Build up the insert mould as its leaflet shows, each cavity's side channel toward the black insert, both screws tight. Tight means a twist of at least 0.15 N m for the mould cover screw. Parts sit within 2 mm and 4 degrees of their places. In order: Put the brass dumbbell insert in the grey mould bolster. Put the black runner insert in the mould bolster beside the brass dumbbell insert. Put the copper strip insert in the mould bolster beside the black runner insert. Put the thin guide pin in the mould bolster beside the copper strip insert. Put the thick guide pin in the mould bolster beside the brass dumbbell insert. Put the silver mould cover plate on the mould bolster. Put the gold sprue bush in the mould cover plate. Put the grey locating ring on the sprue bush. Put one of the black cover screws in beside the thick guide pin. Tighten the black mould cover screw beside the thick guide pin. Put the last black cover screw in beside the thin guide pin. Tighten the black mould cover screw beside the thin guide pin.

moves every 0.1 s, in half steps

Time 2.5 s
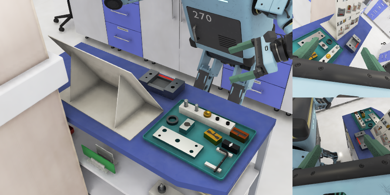C539 R499625585561546435428497430110e455667657 L561647462414545525515476596110e652676479

L491520492498502499460
L483542486497504495460
L479564482490518478460
L479574479482534460500
L480578477475540452460
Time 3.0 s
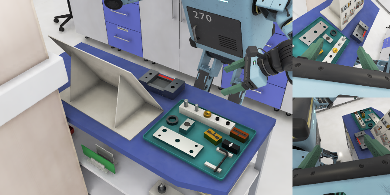C539 R499625585561546435428497430110e454667657 L556661457431564534528481594080e646674475

L481578479470542453460
L484576478464544453466e441444467
L487574473461544456500e452432469
L489572470459542459500e457436476
L486574470457544461500e456444483
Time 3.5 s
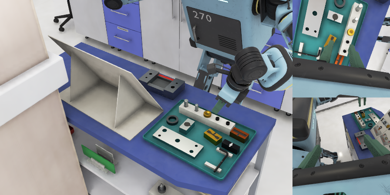C539 R499625585561546435428497430110e454667657 L552681450477594526559493580039e630660467

L488574468454544465500e457462489
L488572471454540471500
L490564481467528480500
L492550488482516490500
L498530493493506496500
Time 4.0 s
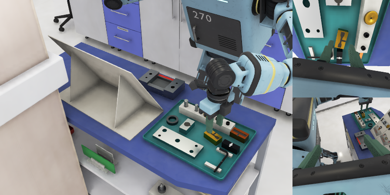C539 R499625585561546435428497430110e454667657 L549697444500600501578499563039e621656466

hold
hold
L499500502500500500500
L499504502
L499522502
L500540503
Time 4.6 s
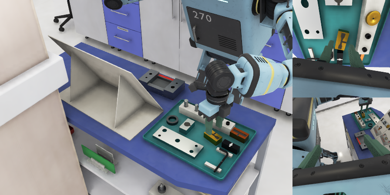C539 R499625585561546435428497430110e454667657 L549699444500600500578500563039e621658467

L500542503
L499532502499500502500
L499518502
L500506500
hold
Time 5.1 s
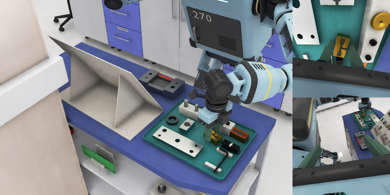C539 R499625585561546435428497430110e454667657 L549707445500600500578500563039e622661467

L500500500500500500479
L500500500
hold
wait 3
L499492504
L498484509
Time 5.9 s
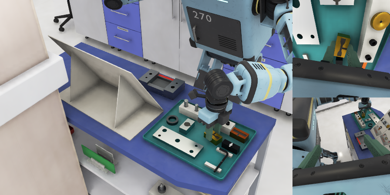C539 R499625585561546435428497430110e454667657 L549706445500600500578500563029e622661467

L495488512500500500500
L494498513
hold
hold
hold
L500500500
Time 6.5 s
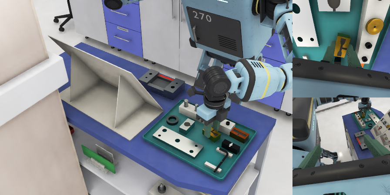C539 R499625585561546435428497430110e454667657 L548705447500600500578500563029e622660467

L499504502
L499508502
L500506500
hold
hold
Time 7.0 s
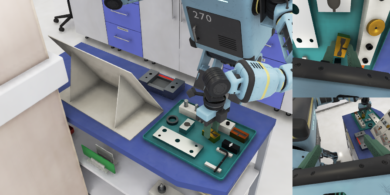C539 R499625585561546435428497430110e454667657 L548707447500600500578500563029e622661467

L500504500501500498515
L500504500501500498510
hold
hold
hold
hold
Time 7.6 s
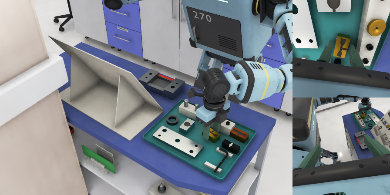C539 R499625585561546435428497430110e454667657 L548707447500600500578500563039e621661467

L500480500500504500500
L500462500500512500500
L500466500499534502500
L500482500500556500500
L501492498501566498500
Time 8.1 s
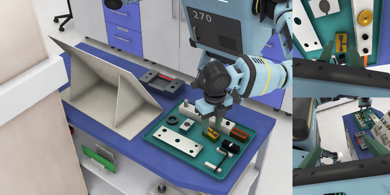C539 R499625585561546435428497430110e454667657 L548701447500600500593500537039e621658467

L500490497500568500500
L500490500498570499500
L502490501498570499526
L500492500500568500500
L500492500500568500500
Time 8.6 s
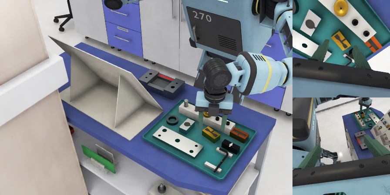C539 R499625585561546435428497430110e454667657 L548698447500600500596500474065e621655466

L500496500500568500500
L501500498500570500500
L501506498501568498500
L500510500498562499500
L499508502500538500500
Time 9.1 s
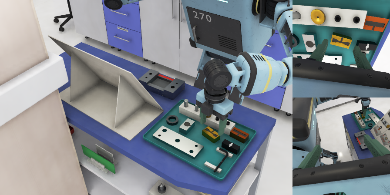C539 R499625585561546435428497430110e454667657 L548699447500600500565500424065e622654466

hold
hold
hold
L500516500
L498532499497498500500
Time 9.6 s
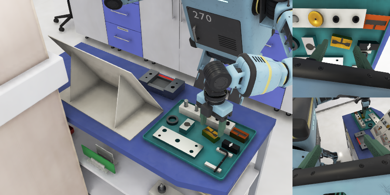C539 R499625585561546435428497430110e454667657 L548702447500600500563500422065e622655466

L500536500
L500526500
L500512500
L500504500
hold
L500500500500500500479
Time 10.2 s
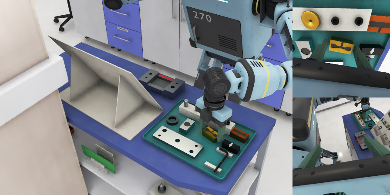C539 R499625585561546435428497430110e454667657 L548706447500600499564499423065e622657466

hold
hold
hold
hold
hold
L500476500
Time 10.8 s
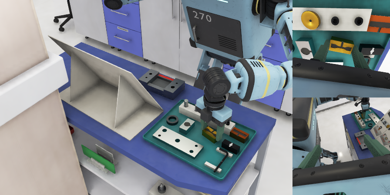C539 R499625585561546435428497430110e454667657 L548706447500600499564499423055e622657466

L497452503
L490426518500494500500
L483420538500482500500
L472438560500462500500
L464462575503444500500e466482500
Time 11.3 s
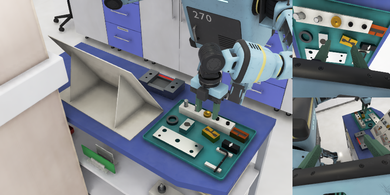C539 R499625585561546435429497430110e454667657 L543689457500600499578499437045e619651466

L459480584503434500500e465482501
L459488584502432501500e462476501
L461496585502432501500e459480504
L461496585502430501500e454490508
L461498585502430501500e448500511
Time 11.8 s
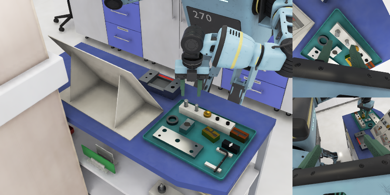C539 R499625585561546435429497430110e455667657 L532687479500600499600500496044e608647466

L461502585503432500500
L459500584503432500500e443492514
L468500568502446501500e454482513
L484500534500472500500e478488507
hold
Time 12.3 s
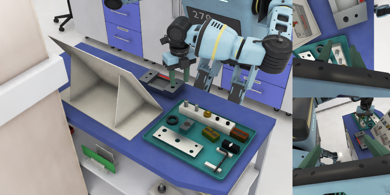C539 R499625585561546435428497430110e455667657 L525687495501600500592500539044e596645470

hold
L501500498
hold
L502500494500500500521
L511502475500502500500
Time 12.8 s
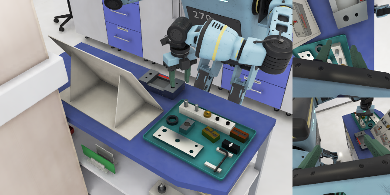C539 R499625585561546435428497430110e455667657 L525687494501600500592500538055e596645470

L522502453500510500500
L532502435500532500500
L537502426500552500500
L538504422500562500500
L537504424498566499500
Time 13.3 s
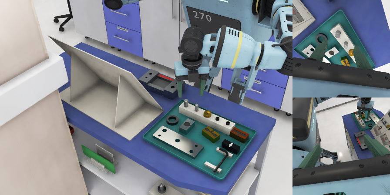C539 R499625585561546435428497430110e455667657 L534688476500600500600500500065e608645466

L537506424497568500500
L537508424499568502500
L537512424500568500500
L536516425498568499500
L534526427498566499500
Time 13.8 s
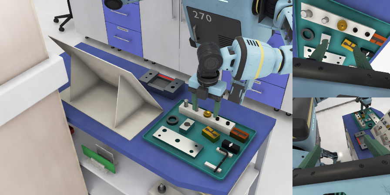C539 R499625585561546435428497430110e455667657 L544691456500600500580500441065e619645465

L531532437498560499500
L521540457498540499500
L511538478500518500500
L504522493500506500500
hold
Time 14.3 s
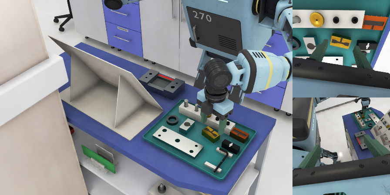C539 R499625585561546435428497430110e455667657 L548699447500600500563500422065e623648465

hold
hold
L497518500500502500500
L496536499499504502500
L497538497
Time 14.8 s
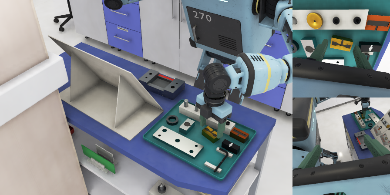C539 R499625585561546435428497430110e455667657 L548704447500600500562500421065e623650465

L498528499
L502516501
hold
hold
L498500499500500500479
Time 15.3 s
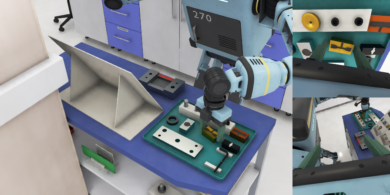C539 R499625585561546435428497430110e455667657 L548707447500600500562500421065e623651465

hold
hold
hold
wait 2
L500476500
L497450503500498500500
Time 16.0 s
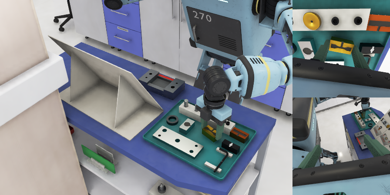C539 R499625585561546435428497430110e455667657 L548704447500600500562500421055e623651465

L489426519500492500500
L482420540500482500500
L470432562500462500500
L464458575500442500500e467482501
L459478581502434501500e461490503
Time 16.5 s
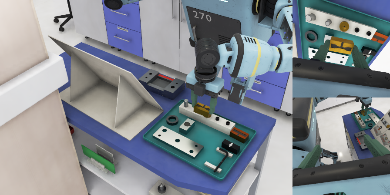C539 R499625585561546435429497430110e455667657 L541688461500600499585499447055e618644465

L459486584502432501500e459496504
L461494585503432500500e455502506
L461496582502432501500e451502508
L459498584502430501500e448504511
L461498585502430501500e443504514
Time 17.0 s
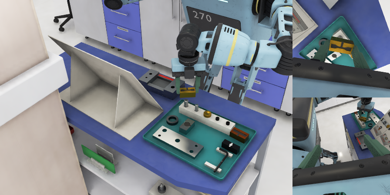C539 R499625585561546435429497430110e455667657 L530687484500600499600500507055e605644467

L462498584500432500500e440502517
L462500584500432500500e440502520
L459500584502432501500
L459504584502432501500
L461510582503434500500
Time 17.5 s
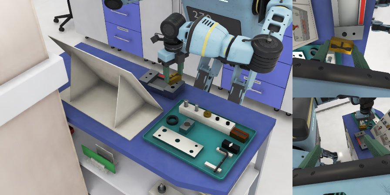C539 R499625585561546436429497430110e455667657 L519688506501600500576500565055e588646473

L464514578500444500500
L474524557500464500500
L484528534502484501500
L494518513
hold
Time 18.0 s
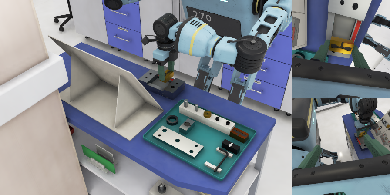C539 R499625585561546435428497430110e455667657 L514693517501600500559500581055e579649478

hold
hold
L498510499498500499500
L497518497497500497500
L497518500497500497500
L497512500
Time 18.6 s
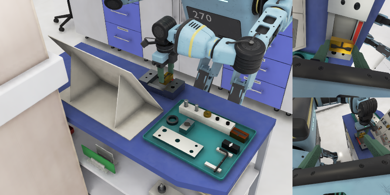C539 R499625585561546435428497430110e455667657 L513696517502600499559500580055e578650479

hold
L501502498
hold
hold
hold
L500502500
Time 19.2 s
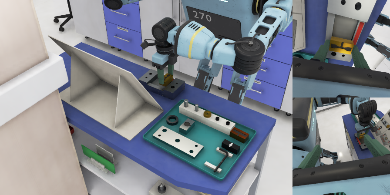C539 R499625585561546435428497430110e455667657 L513698517502600498559500580055e578651479

L500508500
L500510500
L500510500
L500508500
L502508501
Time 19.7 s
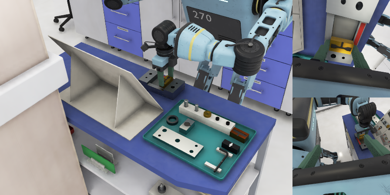C539 R499625585561546435428497430110e455667657 L513701517502600498559500580055e578652479

L503508500
L504510498
L503510500
L501510498
L501508498
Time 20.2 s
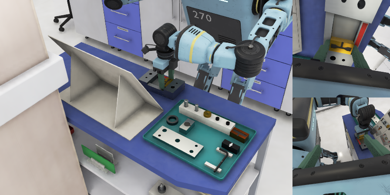C539 R499625585561546435428497430110e455667657 L514703516502600499559500581055e579654479

L501506498
hold
hold
L500504500498500499514
L500502500498500499509
hold
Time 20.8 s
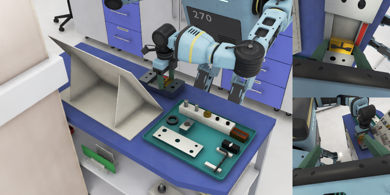C539 R499625585561546435429497430110e455667657 L514703516503600499559499581069e579654480

hold
hold
hold
hold
L501476498
L504452493500498500500
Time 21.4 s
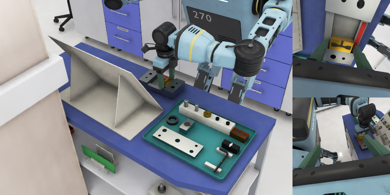C539 R499625585561546435428497430110e455667657 L514700516503600498559500581064e579653479

L518440468502490501500
L535444438500480500500
L548458414500466500500
L554476404500452500500
L555490400502446501500
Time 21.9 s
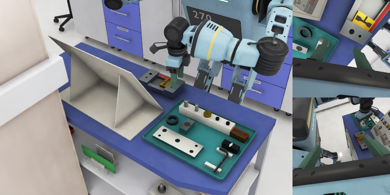C539 R499625585561546435428497430110e455667657 L525689497502600499533500594064e592647471

L557496398500444500500
L557498398500442500500
L558500397499442502500
L557500398499444502500
L557500398500446500500
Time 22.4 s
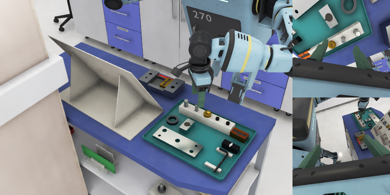C539 R499625585561546435428497430110e455667657 L541689469501600500480500598064e614647466

L557500398500446500500
L557500398499444502500e554490496
L558504397497444500500e547490498
L557510398497446500500
L551522407499452502500
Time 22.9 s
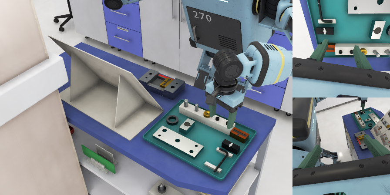C539 R499625585561546435428497430110e455667657 L556690442500600500434500576064e627646465

L547534419500460500500
L530540447498478499500
L515540473498492499500
L505526491
hold
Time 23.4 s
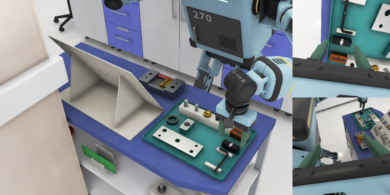C539 R499625585561546435428497430110e455667657 L562699432501600500424500565064e630649465

L499500502499500502500
hold
hold
L499520502
L497538500
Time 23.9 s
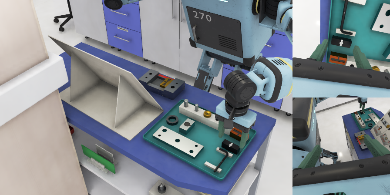C539 R499625585561546435428497430110e455667657 L561701433500600500424500565064e631650465

L499540502
L500528500
L500514500
L500504500
hold
L500500500501500498479
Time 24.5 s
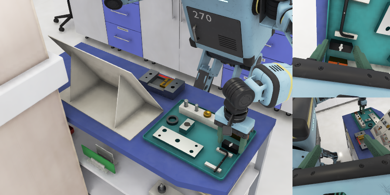C539 R499625585561546435428497430110e455667657 L561706433500600500424500565064e631652466

hold
L500500500500500500500
hold
hold
hold
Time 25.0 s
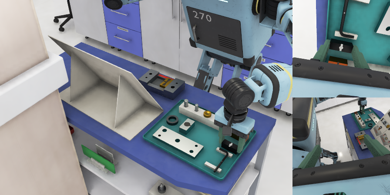C539 R499625585561546435428497430110e455667657 L561706433500600500424500565055e630652466

L500474500
L497446503
L483420522500506500500
L470418550500514500500
L452434580500530500500
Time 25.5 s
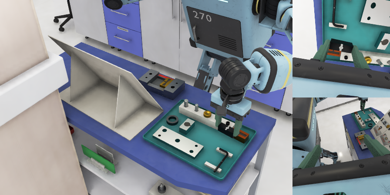C539 R499625585561546435429497430110e455667657 L557690440500600499429500570055e629647465

L440462599501546498500e467484498
L435484608501556498500
L435490608501558498500
L436498611503558500500
L435498608502556501500
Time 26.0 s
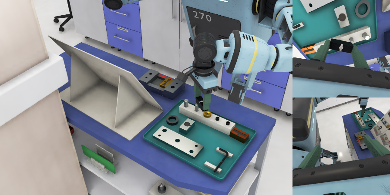C539 R499625585561546436429497430110e455667657 L540687468501600500473500596055e616646465

L434500610500556500500
L434498610500558500500
L436498611501558498500
L435500608501556498500
L435502608500556500500
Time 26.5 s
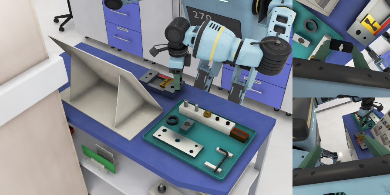C539 R499625585561546436429497430110e455667657 L522687498502600500527500596055e594646470

L437506607500556500500
L441516602500550500500
L445528590500540500500
L465538562500524500500
L482538530500510503500
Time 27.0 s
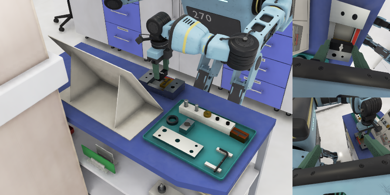C539 R498625585561546435428497430110e455667657 L508694520502600498559500581055e574649482

L495526509
L499508502
hold
hold
L500502500
